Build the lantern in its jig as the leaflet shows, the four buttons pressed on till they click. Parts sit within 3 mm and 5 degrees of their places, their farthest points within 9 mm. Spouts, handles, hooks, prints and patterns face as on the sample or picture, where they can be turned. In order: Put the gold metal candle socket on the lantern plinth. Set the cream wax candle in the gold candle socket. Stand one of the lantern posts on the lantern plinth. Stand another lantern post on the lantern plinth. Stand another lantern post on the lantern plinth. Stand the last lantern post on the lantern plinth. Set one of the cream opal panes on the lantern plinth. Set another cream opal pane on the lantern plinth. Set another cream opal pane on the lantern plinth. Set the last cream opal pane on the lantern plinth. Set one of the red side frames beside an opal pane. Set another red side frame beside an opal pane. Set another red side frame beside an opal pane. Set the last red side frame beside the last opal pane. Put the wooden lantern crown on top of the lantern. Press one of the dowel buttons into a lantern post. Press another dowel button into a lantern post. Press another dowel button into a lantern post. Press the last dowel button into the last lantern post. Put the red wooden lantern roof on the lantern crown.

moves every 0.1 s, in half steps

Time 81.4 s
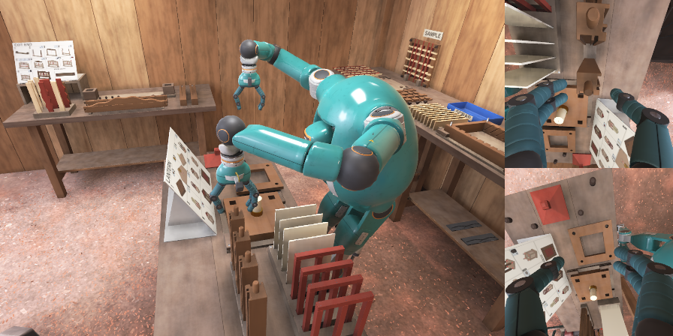C531 R496613570501600499600500506073t500454646i512545646m488545646e523573637 L487630421500600500402500479063t500541646i512460647m488460647e555581391

L500514500t500496500i500504500m500504500
L500528500t500488500i500512500m500512500
L500536500t500488500i500512500m500512500
L500536500t500488500i500512500m500512500
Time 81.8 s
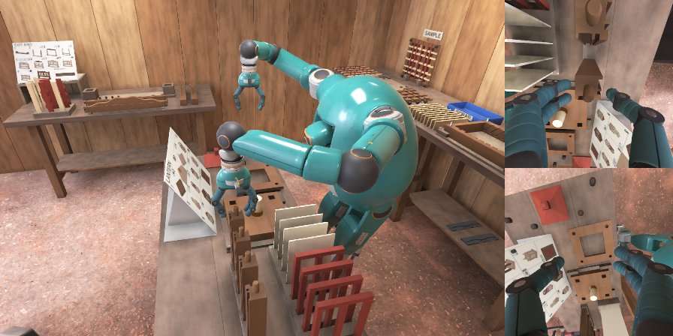C531 R496613570501600499600499506073t500454646i512545646m488545646e523573637 L487635421500600500402500479047t500532646i512468647m488468647e555583390

L502534501t500495500i500504500m500504500
L502526501t500491497i500507498m500507498
L500514500t500480493i500515496m500515496
Lt500470487i500524492m500524492
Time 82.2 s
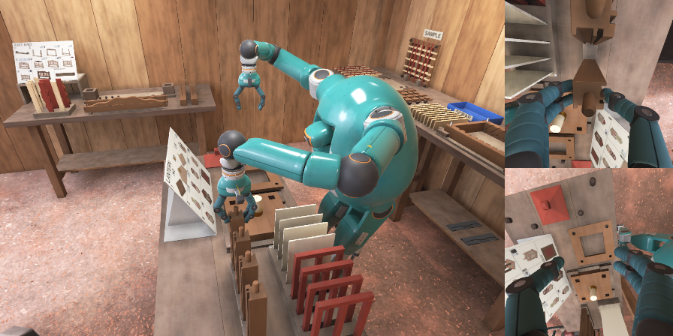C531 R496613570501600499600500506073t500454646i512545646m488545646e523573637 L487640421500600500402500479035t500526645i512474646m488474646e555585390

Lt500469486i500525491m500525491
Lt500469486i500526491m500525491
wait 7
L500486500
L500470500
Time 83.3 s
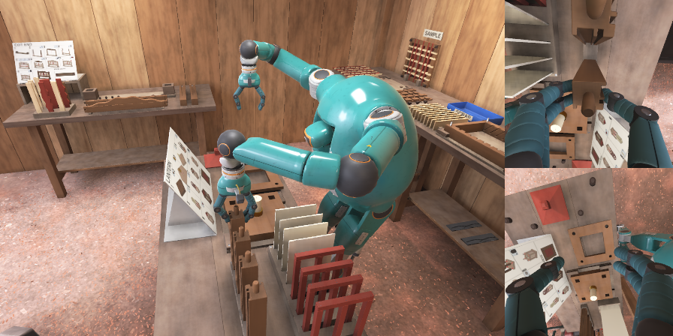C531 R496613570501600499600499506073t500454646i512545646m488545646e523573637 L487640421500600500402500479033t500525644i512475646m488475646e555585390

L499456502500506500500
L499454506500514500500
L499460517502524501500
L498468523500534500500
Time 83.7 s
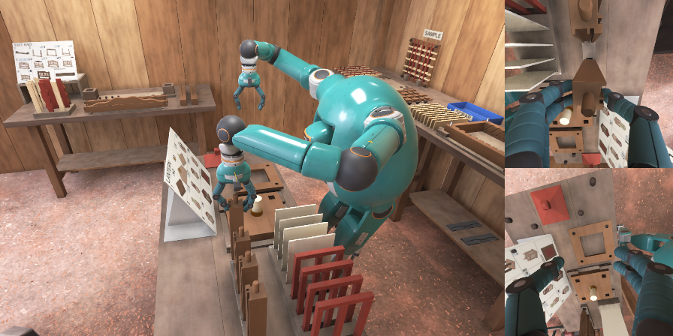C531 R496613570500600499600500506073t500454646i512545646m488545646e523573637 L487631423500600500401500489033t500525644i512475646m488475646e554581391

L498474528500538500500
L498474530500538500500
L498474530500538500500
L499474530500538500500
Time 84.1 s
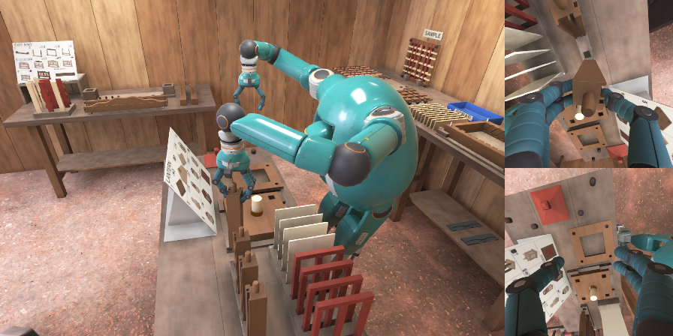C531 R496613570501600499600499506073t500454646i512545646m488545646e523573637 L486625430500600500402500521033t500525644i512475646m488475646e551580393

L499474530500538500500
L498474530500538500500
L498476530501536498500
L498478530501536498500
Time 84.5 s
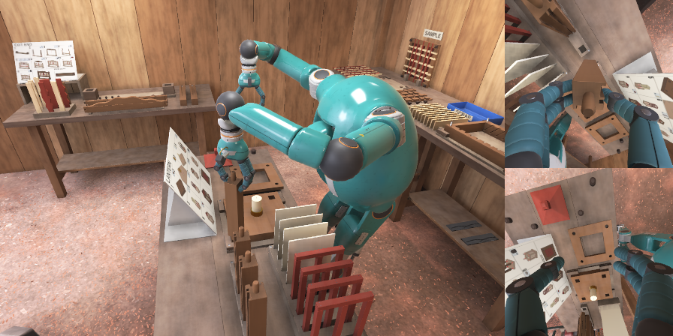C531 R496613570501600499600499506073t500454646i512545646m488545646e523573637 L486619436500600500412500547033t500525644i512475646m488475646e547578396

L498478530500538500500
L498478530500538500500e486484516
L497478531500538500500e488470517
L496480533500538500500e488472517
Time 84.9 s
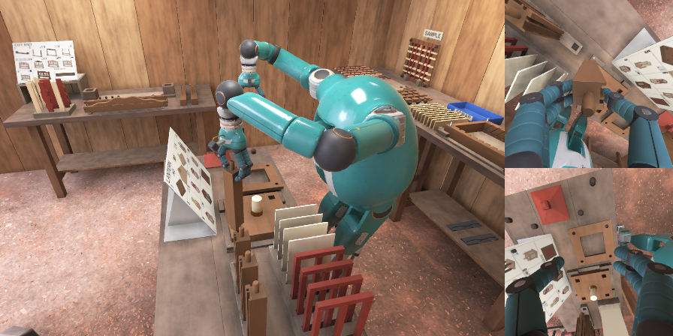C531 R496613570500600499600500506073t500454646i512545646m488545646e523573637 L485615442500600500426500568033t500525644i512475646m488475646e544574400

L496484533500536500500e485486518
L496482533500536500500
L496482533500538500500e485486519
L495486535500538500500e486478520
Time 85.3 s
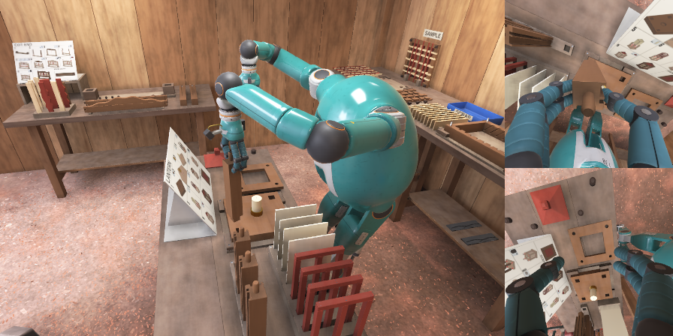C531 R496613570501600499600499506073t500454646i512545646m488545646e523573637 L484612449500600499448501585033t500525644i512475646m488475646e541571404

L492486536500538500500e486480522
L493484534500538500500e486488522
L495490535500536500500e481496522
L492490536502536501500
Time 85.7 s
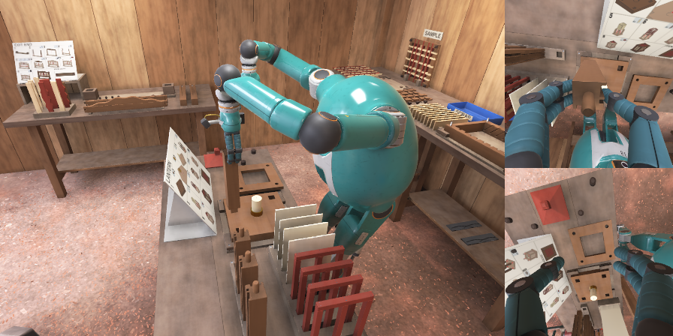C531 R496613570501600499600499506073t500454646i512545646m488545646e523573637 L483609458500600499477501597033t500525644i512475646m488475646e537568409

L492492536500538500500
L492488536499538502500e487486525
L495494535500538500500e491478525
L495496535500538500500e489484524
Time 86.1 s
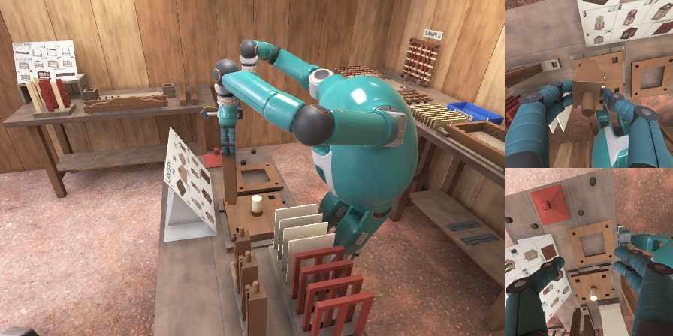C531 R496612570500600499600500506073t500454646i512545646m488545646e523573637 L481608465499600499506501600033t500525644i512475646m488475646e534566414

L494498532500538500500
L494498532500536500500
L495496535502536501500
L496500538502538501500
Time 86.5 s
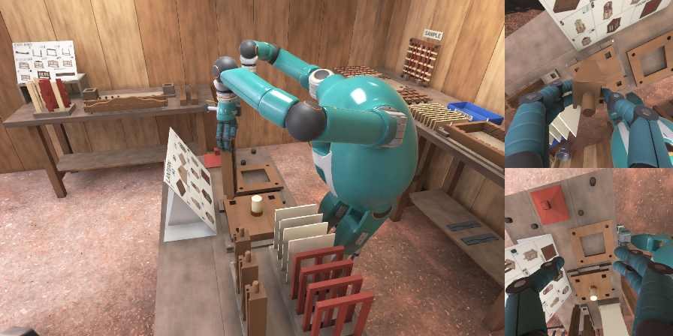C531 R496613570501600499600499506073t500454646i512545646m488545646e523573637 L480607473499600500533501594033t500525644i512475646m488475646e530566419

L496504538500538500500
L495506540500538500500
L496508538500538500500
L497512536500538500500
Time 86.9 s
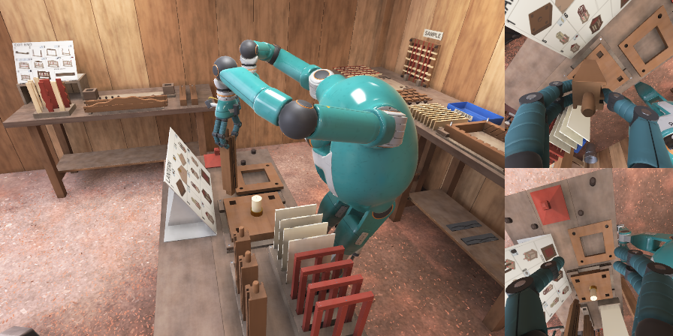C531 R496613570501600499600499506073t500454646i512545646m488545646e523573637 L479609481499600499559501581033t500525644i512475646m488475646e527567425

L500514535500536500500
L500514535502536501500
L499516532502538501500
L498518530500538500500
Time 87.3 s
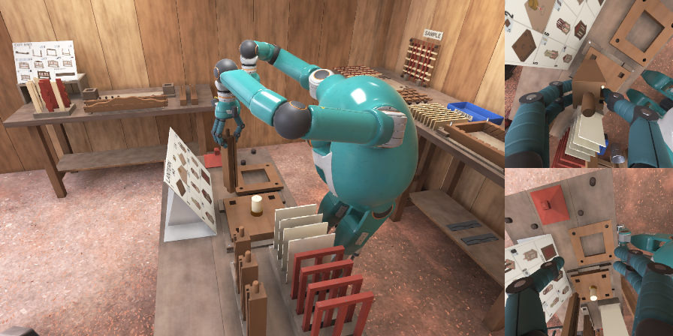C531 R496613570501600499600499506073t500454646i512545646m488545646e523573637 L479612488499600500577501564033t500525644i512475646m488475646e524570429

L498520523499538502500
L500524520500538500500
L500528515500538500500
L500530511500536500500
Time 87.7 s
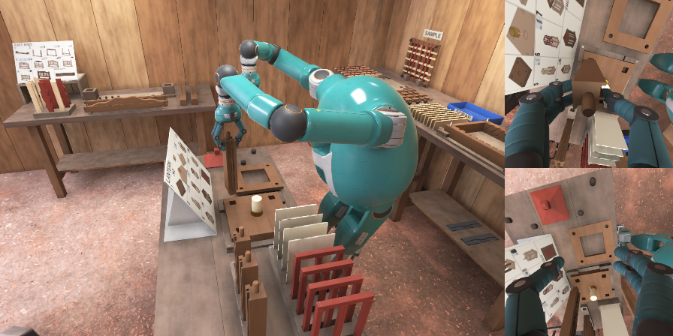C531 R496613570501600499600499506073t500454646i512545646m488545646e523573637 L479619492498600500593501536033t500525644i512475646m488475646e522573432

L501530507502532501500
L500532504502528501500t500470487i500526490m500525491
L500534500500516500500
L500530500
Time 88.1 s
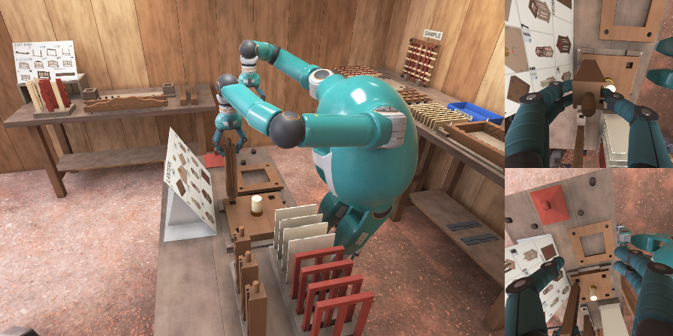C531 R496613570501600499600499506073t500454646i512545646m488545646e523573637 L479626493498600501598501521033t500525644i512475646m488475646e521577432

L500518500500500500500
hold
hold
hold
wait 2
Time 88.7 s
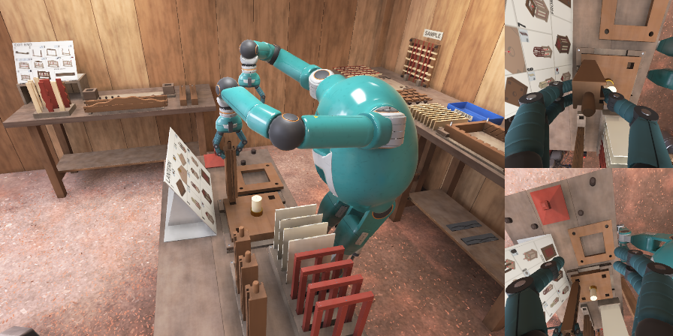C531 R496613570501600499600499506073t500454646i512545646m488545646e523573637 L479627493498600501598501521033t500525644i512475646m488475646e521579431

hold
L500502500
L502506501
L501510503
L501510503
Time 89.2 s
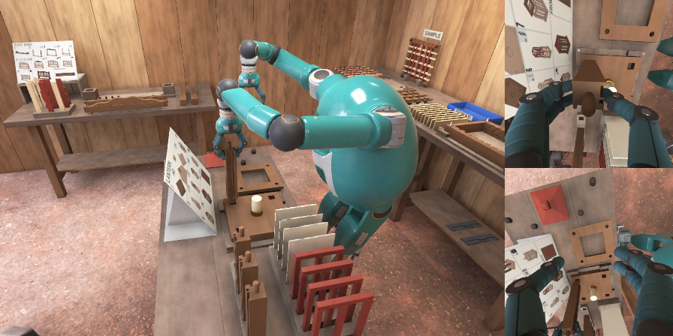C531 R496613570501600499600499506073t500454646i512545646m488545646e523573637 L479628493498600501598502521033t500525644i512475646m488475646e521579431

L501510503
L502512501
L500512500
L500510500500502500500
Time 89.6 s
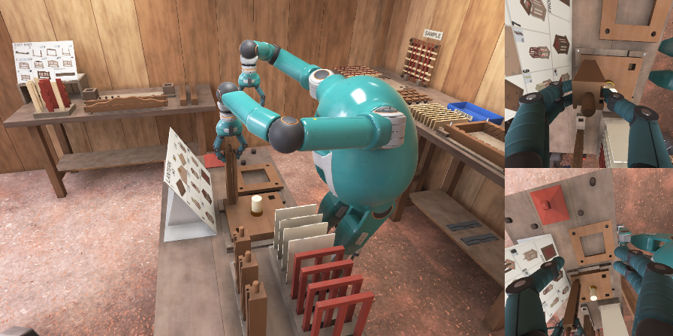C531 R496613570501600499600499506073t500454646i512545646m488545646e523573637 L479631494498600501598501521033t500525644i512475646m488475646e521581431

L500510500
L500514500
L498518499
L498520499500502500500
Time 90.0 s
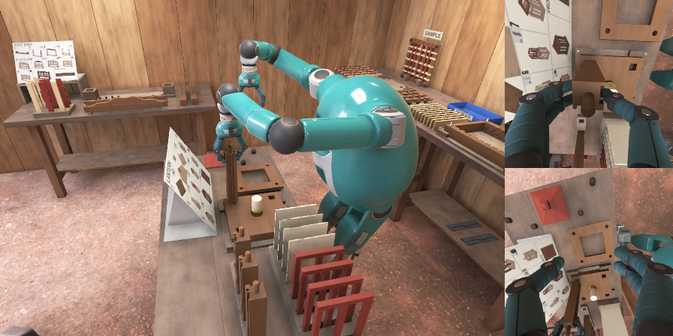C531 R496613570501600499600499506073t500454646i512545646m488545646e523573637 L479633494498600501598502520033t500525644i512475646m488475646e521581431

L501520498
L501522498
L501522498
L500522500
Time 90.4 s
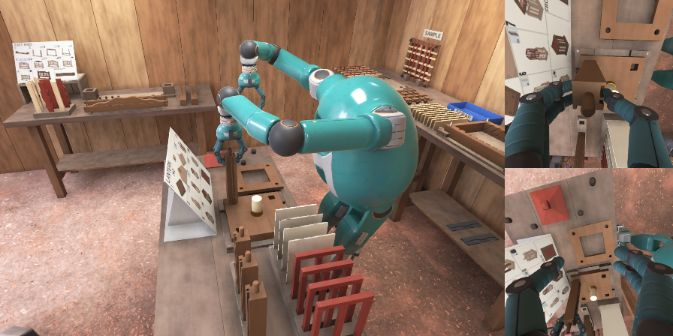C531 R496613570501600499600499506073t500454646i512545646m488545646e523573637 L479635494498600501598502519033t500525644i512475646m488475646e521583431

L500522500
L501522498
L501522498
L501522498
